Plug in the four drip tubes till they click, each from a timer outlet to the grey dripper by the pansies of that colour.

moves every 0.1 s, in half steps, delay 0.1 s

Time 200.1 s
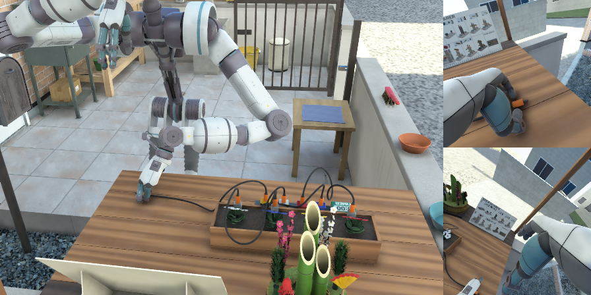C530 R427588549500600500481500402119t521486652i530630654m506630655e327580593 L426729565470595505517501599018t524468633i525415635m509446593e555689631

hold
hold
L501502498t500498500i500503500
L501506498t500496500i500504500
Li501504500
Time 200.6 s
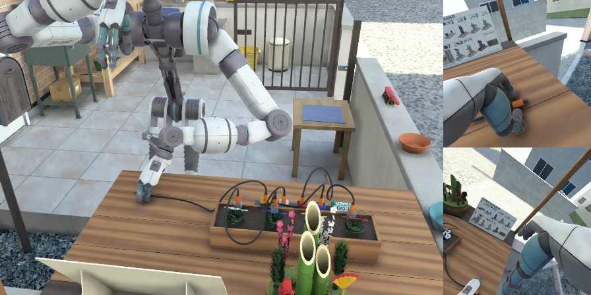C530 R427588549500600500481500402119t521486652i530630654m506630655e327580593 L426729565470595504517501599016t524467633i526417635m509446593e555689631

Li501504501
Lt499498501i500504501
Lt499498500i500505500
Lt499497500i500505500
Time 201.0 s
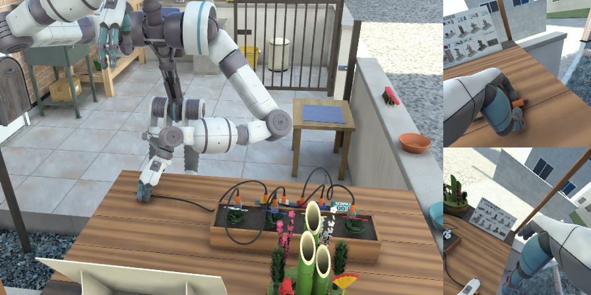C530 R427588549500600500481500402119t521486652i530630654m506630655e327580593 L426729565470595504517501599010t525464633i526422635m509446593e556689631

Li501505500
Lt500497501i501505500
Lt500497501i501505500
Lt499496501i500505500
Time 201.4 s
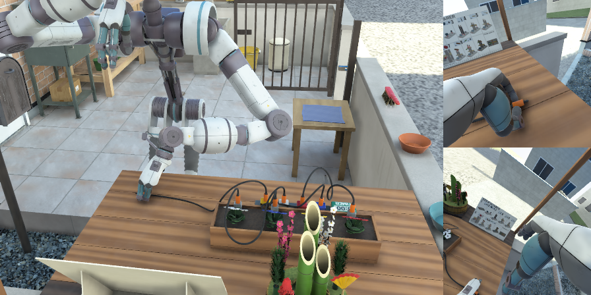C530 R427588549500600500481500402119t521486652i530630654m506630655e327580593 L427729565470595504517501599004t525462633i527428635m509446593e556689631

Lt500499500i500501499
Lt500495498i501505497m500500497
Lt501490496i502509494m500501496
Lt501489496i502510494m500500496
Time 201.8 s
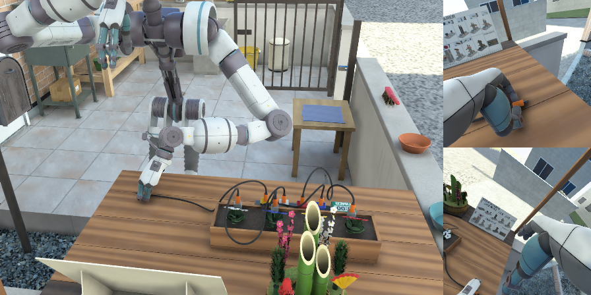C530 R427588549500600500481500402119t521486652i530630654m506630655e327580593 L427729565470595504517501599002t525460632i527430635m509446591e556689631

Lt501488496i502511495m500500496
L503500499m500500496
L511480497499502497500m500500496
L520452493498506495500i502511494m500500496
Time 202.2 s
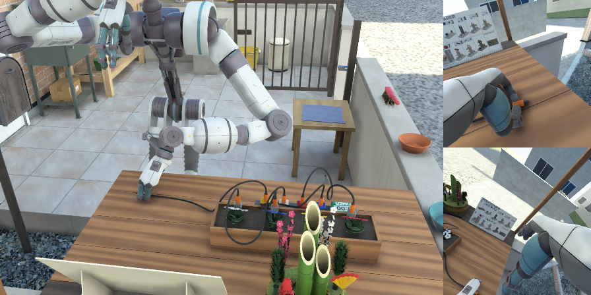C530 R427588549500600500481500402119t521486652i530630654m506630655e327580593 L427729565470595505517501599000t524459632i528431635m509446586e556689631

L533418488499508490500t501490496m500500496
L546398486496510486500t501491496i501509495m500500496e535438453
L558394481494512481500t501493497i501508496e540426451
L568400475494514477500t502491496i502509495m500499498e543422455
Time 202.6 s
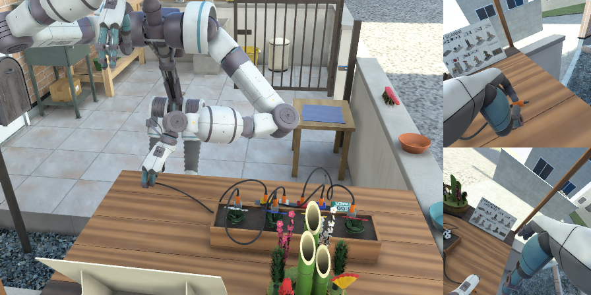C530 R427588549500600500481500402119t521486652i530630654m506630655e327580593 L435711562478598503523502597000t524459633i527431635m509446580e561680625

L574406472492514473500t502490496i502510495m500498498e541420461
L579412472490516472500t502489495i502511494
L582414469489516469500
L586418467488516468500t502487495i502512494
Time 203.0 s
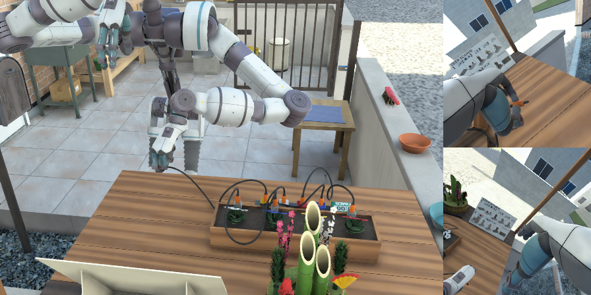C530 R427588549500600500481500402119t521486652i530630654m506630655e327580593 L452691556498600497535504594002t524459632i528431635m509444578e570663617

L589426466486518467500
L591432465484518466500t502489496i502511495
L594438464481518467500t501493497i501508496
L595442463481518467500t501494498i500506497
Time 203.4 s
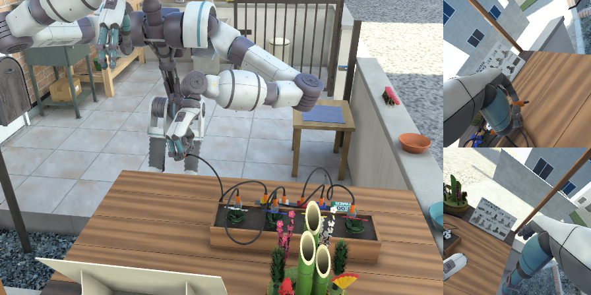C530 R427588549500600500481500402119t521486652i530630654m506630655e327580593 L472675548520596483548505588001t524459633i528431636m509444578e580647617

L599446460479518468500i500507496e553416545
L601450459477518467500i501506497e555410554
L603456460476518469500t501492497i501507496e553414567
L604462458475518471500t502491496i502509495
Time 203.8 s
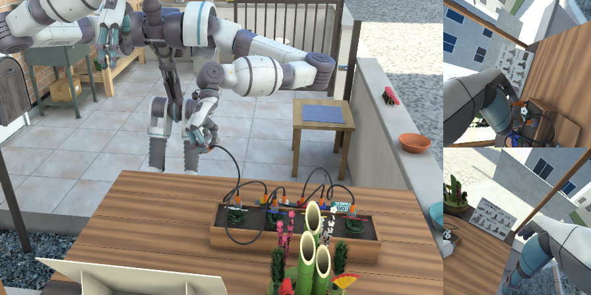C530 R427588549500600500481500402119t521486652i530630654m506630655e327580593 L495663538539585464561506579002t524460633i527431636m509444578e592629626

L605468457474518472500t502490496i502510495
L608472456473518474500t502488495i502511494
L611478455473518474500i502512493
L611484453472518476500t502487494
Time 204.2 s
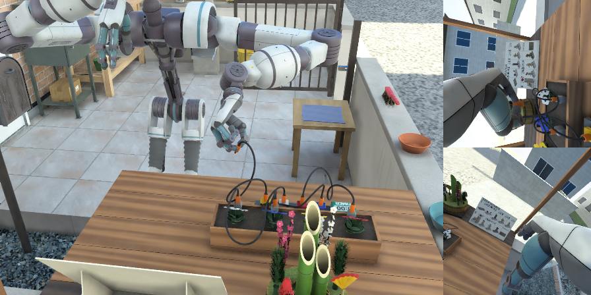C530 R427588549500600500481500402119t521486652i530630654m506630655e327580593 L518655527549566443572507569001t524459633i527431636m509444578e601610642

L611492453475516480500
L614500452476516481500
L615510451475514482500
L614518452476514485500
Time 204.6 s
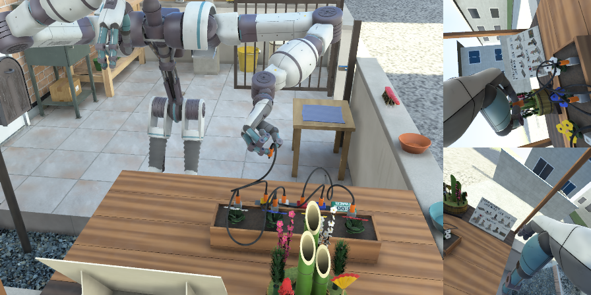C530 R427588549500600500481500402119t521486652i530630654m506630655e327580593 L542653516550546426581507559001t524459633i527431636m509444578e604593655

L611528455482510488500
L607536458487508491500
L600550458491506495500t502490496i502509495
L595564463495502497500t501494498i501506497
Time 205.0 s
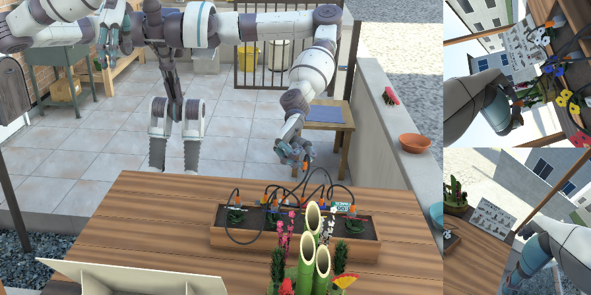C530 R427588549500600500481500402119t521486652i530630654m506630655e327580593 L566658506547533418585507552001t524459633i527431636m509444578e604592658

L576580473
L554590484
L525588500
L499576515t501492497i501508496
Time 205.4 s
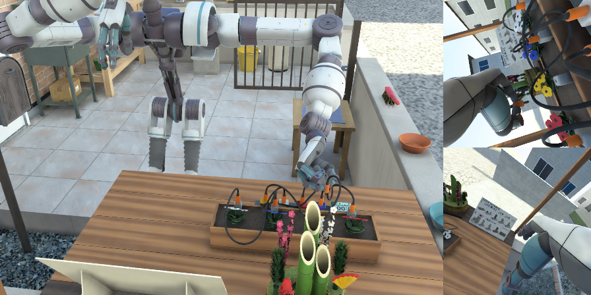C530 R427588549500600500481500402119t521486652i530630654m506630655e327580593 L580676500547531417586507551002t524459633i527431636m509444578e604601654

L477556526t501493497i501507496
L470536530i501506497
L472520526501500498500
L478510520i502507497
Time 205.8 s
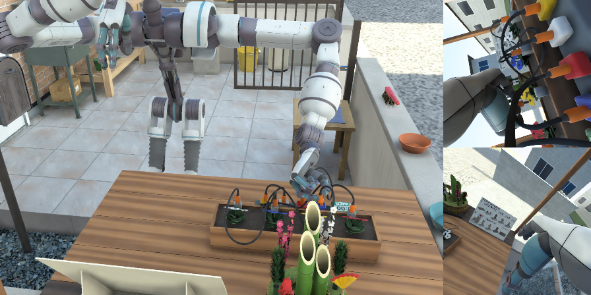C530 R427588549500600500481500402119t521486652i530630654m506630655e327580593 L576687505547531417586507551002t524459633i527431636m509444578e604604651

L487506511
L495504504i501507496
hold
hold
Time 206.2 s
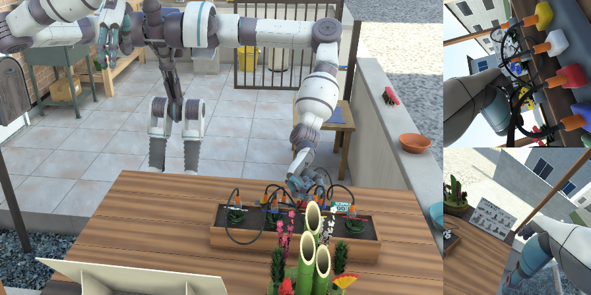C530 R427588549500600500481500402119t521486652i530630654m506630655e327580593 L574688507547531417586507551002t524459633i528431636m509444578e604604652

hold
hold
hold
L499506502494500503500
L498514504490500506500
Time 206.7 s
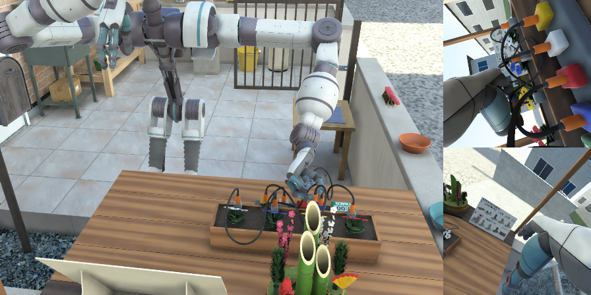C530 R427588549500600500481500402119t521486652i530630654m506630655e327580593 L574688507547531417586507551002t524459633i527431636m509444578e604604652

L499516506490500506500t501492497i502508496
L498510504491500504500t501493498
L499508502494500503500i501507497
L500508500i501507496
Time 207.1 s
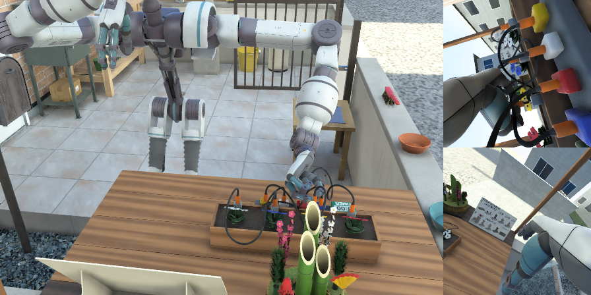C530 R427588549500600500481500402119t521486652i530630654m506630655e327580593 L573690508546527416585513551002t524459633i528431636m509444578e603605651

L500508500
L500508500t501492497i501508496
L500508500t501491496i501509495
L500506500t502490496i502511495
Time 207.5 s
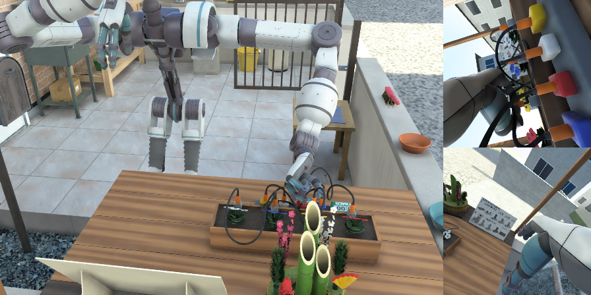C530 R427588549500600500481500402119t521486652i530630654m506630655e327580593 L573692508546527415585515551002t523459634i528431636m509444578e603607650

Lt502488495i502512494
L502502501t502487494i502512493
Lt503486494i503514492
hold
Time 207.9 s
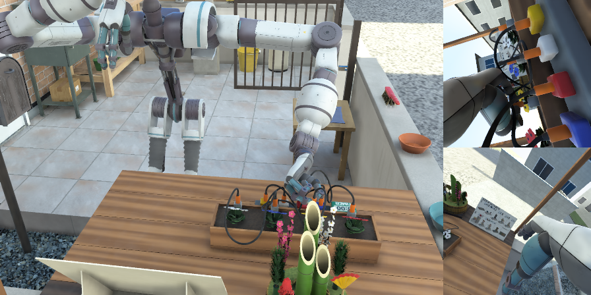C530 R427588549500600500481500402119t521486652i530630654m506630655e327580593 L573692508546527415585514551001t523459634i527432636m509444578e603607650

hold
hold
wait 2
Lt503478489i504520487m500501502
L500508500498502504500t505470482i506528479
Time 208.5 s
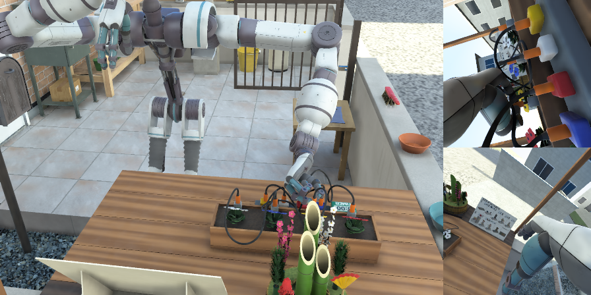C530 R427588549500600500481500402119t521486652i530630654m506630655e327580593 L573692508546527415585514551001t523459634i527432636m509444578e603607650

L501514498495502509500t505469481m500500501
L500518500493500510500m500500499
L500520500494500508500i506529478
L499522497494500508500m500500499
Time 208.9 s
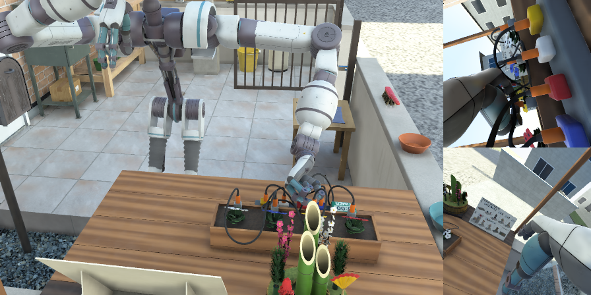C530 R427588550500600500481500402119t521486652i530630654m506630655e328580593 L573694509544527414584520550000t522458634i528431637m509444579e603608649

L499526497494500511500
L499528497494502511500
L501532498494502511500
L501536498493500510500t510470481i507530477
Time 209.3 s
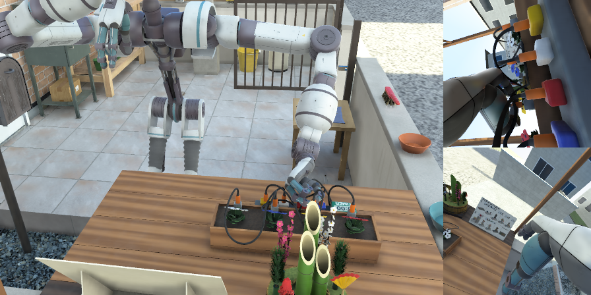C530 R426588550500600500481500402119t521486652i530630654m506630655e327580593 L573695508542526413583528549000t518457633i527431637m509444579e602610648

L501538498494500508500
L499530497494500506500
hold
hold
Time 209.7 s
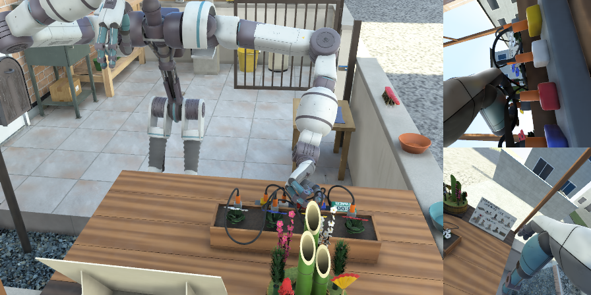C530 R426588550500600500481500402119t521486652i530630654m506630655e327581593 L573697508541526412581533548000t516456633i527431637m509444579e602612647

hold
L501522498501500494500t512473484i507529479
L499516497507500488500t512477487i506526482m500499499
L500510496508498486500t511480490i505523486
L501504498506498485500t510483492i504519488
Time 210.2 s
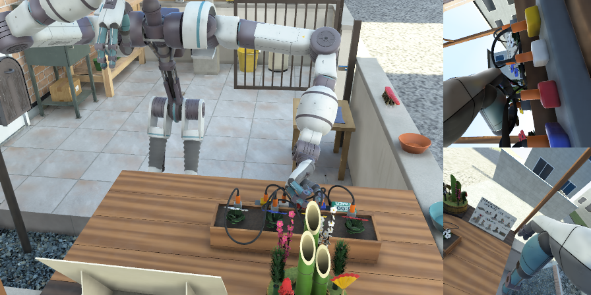C530 R426588550500600500481500402119t521486652i530630654m506630655e327581593 L573697508542527413583528549000t516456633i527431637m509444578e602611647

L501498498506500485500t509485493i504518490
L501494498506500485500t508485493i504517490
L501494498503500490500t507486493i503516491m500501501
Li503515491
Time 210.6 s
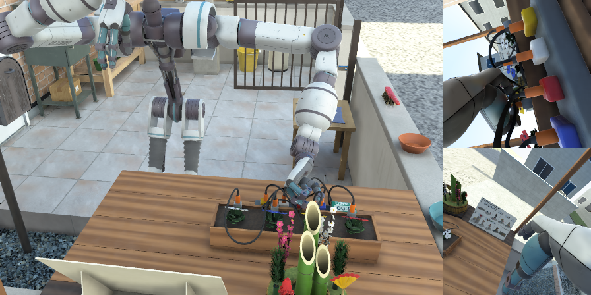C530 R427588549500600500481500402119t521486652i530630654m506630655e327580593 L573696508545528415585516550000t520457634i527431637m509443578e603609649

Lt505486494
hold
Li499514492
Lt503487494
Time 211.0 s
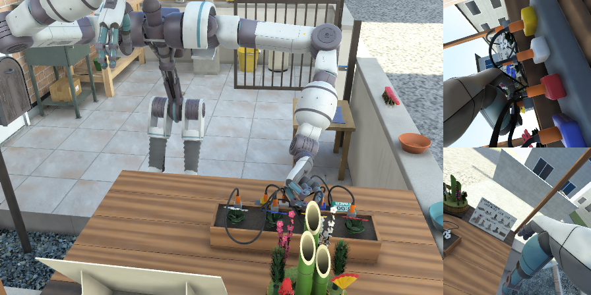C530 R427588549500600500481500402119t521486652i530630654m506630655e328580593 L573696508546527415585515551000t522458634i531432637m509444579e603609649

hold
hold
hold
hold
